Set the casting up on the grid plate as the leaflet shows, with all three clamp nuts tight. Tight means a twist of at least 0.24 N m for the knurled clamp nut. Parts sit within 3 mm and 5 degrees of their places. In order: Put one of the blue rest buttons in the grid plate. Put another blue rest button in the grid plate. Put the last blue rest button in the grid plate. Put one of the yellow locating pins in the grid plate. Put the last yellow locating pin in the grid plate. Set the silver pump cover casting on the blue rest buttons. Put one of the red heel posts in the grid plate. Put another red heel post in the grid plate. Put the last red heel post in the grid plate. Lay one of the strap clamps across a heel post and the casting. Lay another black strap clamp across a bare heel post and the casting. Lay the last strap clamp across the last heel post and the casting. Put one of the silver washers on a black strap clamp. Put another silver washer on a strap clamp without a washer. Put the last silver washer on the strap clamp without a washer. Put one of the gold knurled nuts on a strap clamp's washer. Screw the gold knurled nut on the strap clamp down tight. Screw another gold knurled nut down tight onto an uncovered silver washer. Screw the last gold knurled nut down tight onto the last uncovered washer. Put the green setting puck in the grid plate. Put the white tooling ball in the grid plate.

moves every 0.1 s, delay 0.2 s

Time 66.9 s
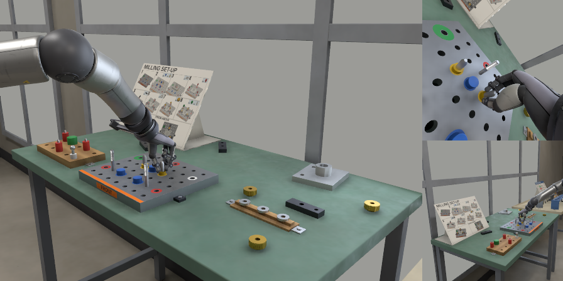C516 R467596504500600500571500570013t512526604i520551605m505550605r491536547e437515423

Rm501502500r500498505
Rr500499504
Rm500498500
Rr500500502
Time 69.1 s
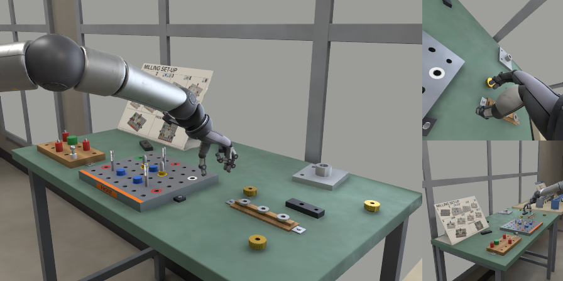C516 R505587476500600500588500547052t512507604i520572605m505572605r491534555e437517412

hold
B501499500
B506497500
B515494500
B526489500
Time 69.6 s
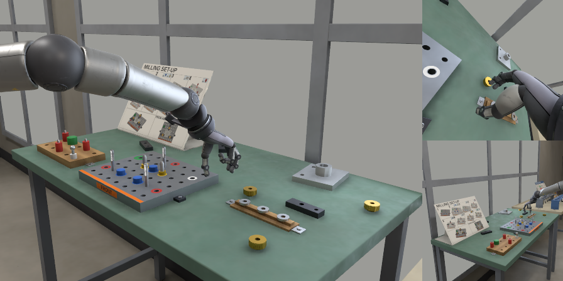C516 R505587475500600500588500547052t512507604i520572605m505572605r491534555e438517412

B537485500
B546480500
B554477500
B559475500
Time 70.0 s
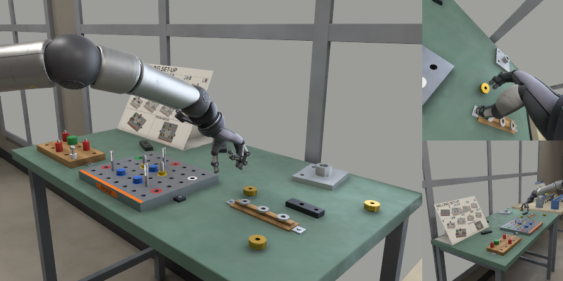C516 R515587483500600500588500547052t512507604i520572605m505572605r491534555e450517421

B563474500
B564473500
B564473500
B561475500
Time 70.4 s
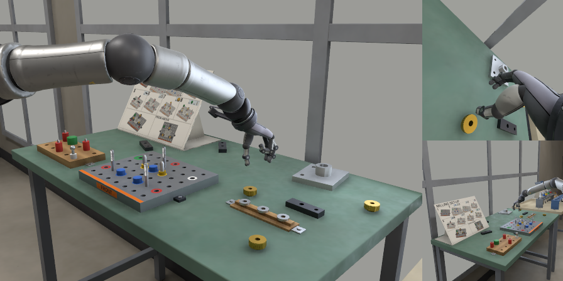C516 R537587499500600500588500547052t512507604i520572605m505572605r491534555e472517438

B556477500
B548479500
B540483500
B530487500
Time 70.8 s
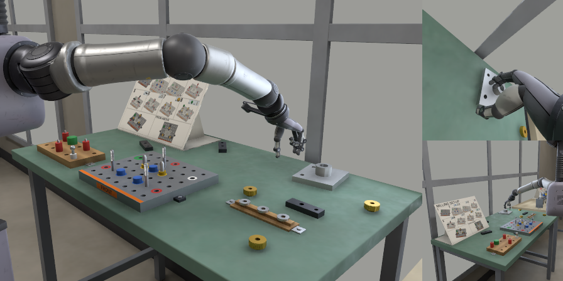C516 R558587515500600500588500547052t512507604i520572605m505572605r491534555e492517453

B519492500
B508496500
hold
hold
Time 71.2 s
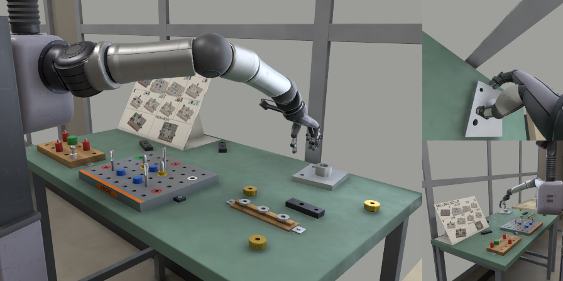C516 R568587522500600500588500547052t512507604i520572605m505572605r491534555e500517458

hold
hold
R508500493500502500500
R516499484500504500500
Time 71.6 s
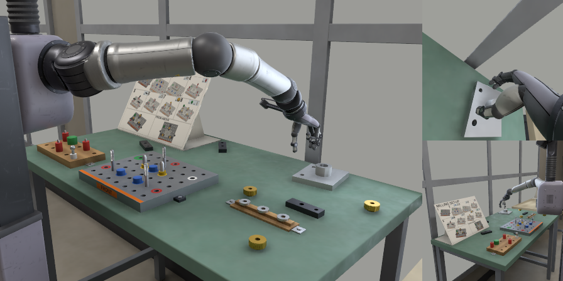C516 R568587522500600500588500547052t512507604i520572605m505572605r491534555e500517458

R527502473500506500500
R533507468500508500500
R529514472
R520517481499505499500
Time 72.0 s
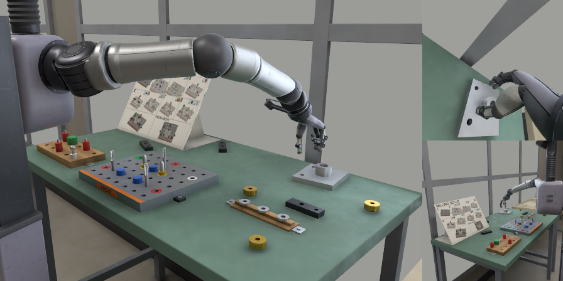C516 R573587517500600500590500544052t512507604i520572605m505572605r491534555e500518459

R510513491
hold
R500502499
R499500500500500500500
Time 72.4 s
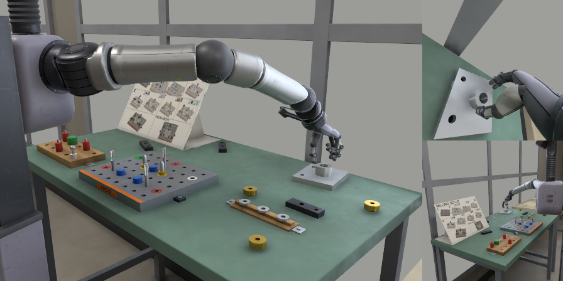C516 R580592511500600500592500539052t512507604i520572605m505572605r491534555e501521462

hold
hold
hold
R497505499
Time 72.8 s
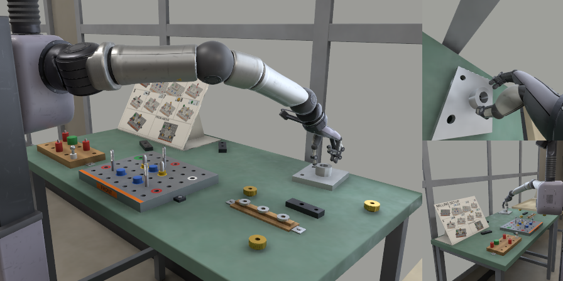C516 R580593510500600500592500539052t512507604i520572605m505572605r491534555e501521462

R496512499t500502500i500499500
R496517499t501506500i499497500m500497500
R497517499t500502500i500498500m500498500
R499512500
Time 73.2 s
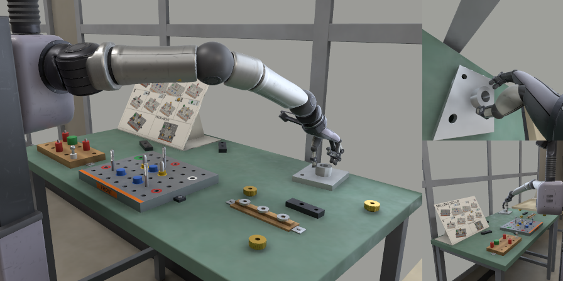C516 R579596510500600499592500539048t513510604i520570605m505571605r491534555e501522463

hold
R499502500
Rt500504500i500496500m500496500
Rt500505500i500495500m500495500
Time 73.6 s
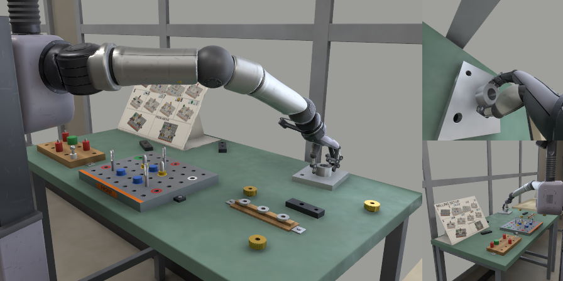C516 R579599510500600500592500539048t512510604i520570605m505570605r491534555e501523464

Ri500495500m500495500
Rt500504500i500495500m500495500
Rt500500501i500495500m500499500
Rt500499500i499500500
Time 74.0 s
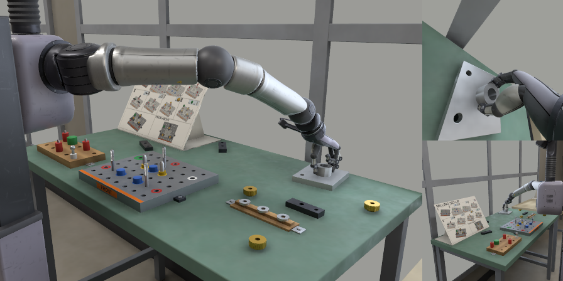C516 R580599510500600500592500539039t512513605i520564605m505566606r491534555e501523464

Rt501513498i499495499m500493498r500500499
Rt502527493i498488498m499486496r500500498
Rt504536487i498482495m499481493
Rr500500498
Rt504535487i498480495m500481494r500500498
Rr500500498
Rr500500498
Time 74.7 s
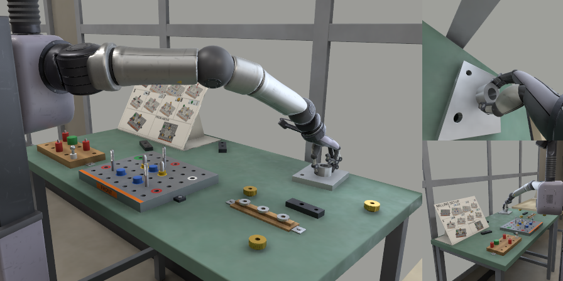C516 R579599510500600500592500539034t512516604i519563605m504563605r491534552e501523464

Rr500500498
hold
Rr500501498
hold
hold
R497498501t503535486r500501498
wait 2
